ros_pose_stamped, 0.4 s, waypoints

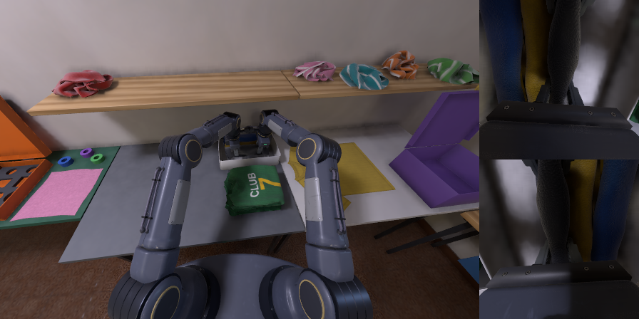R 690 -104 35, 14 12 -98, 98 12 15, 30. L 674 21 33, 16 -8 -98, -98 -13 -15, 30. Base. Head 0 48. Camera 53 0 654, 67 0 -74, 0 -100 0
right_pose: {position: {x: 0.6899, y: -0.1037, z: 0.0345}, orientation: {x: 0.656, y: 0.750, z: 0.089, w: 0.014}}
right_gripper: {position: 0.0298}
left_pose: {position: {x: 0.6737, y: 0.0207, z: 0.0329}, orientation: {x: -0.745, y: 0.661, z: -0.086, w: 0.023}}
left_gripper: {position: 0.0300}
base: {forward: 0.0000, left: 0.0000, turn_left: 0.000}
head: {pan: 0.002, tilt: 0.837}

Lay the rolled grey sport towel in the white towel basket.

right_pose: {position: {x: 0.6811, y: -0.1049, z: 0.0256}, orientation: {x: 0.656, y: 0.750, z: 0.082, w: 0.006}}
right_gripper: {position: 0.0293}
left_pose: {position: {x: 0.6650, y: 0.0196, z: 0.0253}, orientation: {x: -0.746, y: 0.661, z: -0.079, w: 0.012}}
left_gripper: {position: 0.0296}
base: {forward: -0.0001, left: 0.0002, turn_left: 0.000}
head: {pan: 0.005, tilt: 0.836}
